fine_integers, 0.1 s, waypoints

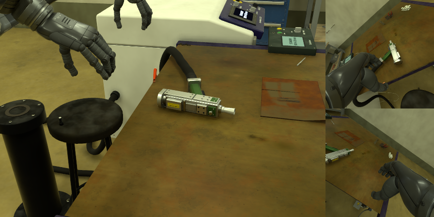R 490 106 277, 8 19 -98, 99 11 10, 64, tips 15 7 124, 21 87 126, 4 87 125, -12 86 122, -28 92 108. L 438 514 253, 0 -3 -100, -100 -5 0, 67, tips 15 -7 124, 21 -88 126, 4 -89 125, -12 -89 122, -28 -92 108. Camera 827 -523 572, -24 84 -50, 97 26 -3
49045,10621,27688,-20289,-22959,-2990,6441,1512,727,12438,2101,8680,12567,400,8657,12537,-1247,8624,12170,-2754,9193,10818,43765,51421,25334,22609,-21468,382,6686,1521,-677,12429,2098,-8802,12555,404,-8924,12531,-1247,-8929,12157,-2800,-9242,10802

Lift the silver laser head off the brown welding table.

51799,12027,26734,-19512,-23133,-4347,6091,1508,1475,12437,2103,8383,12553,399,8585,12535,-1247,8283,12171,-2706,8491,10872,46408,52186,23554,22214,-22202,-4,6455,1521,-679,12423,2101,-8700,12550,400,-8828,12532,-1247,-8809,12159,-2700,-8647,10967
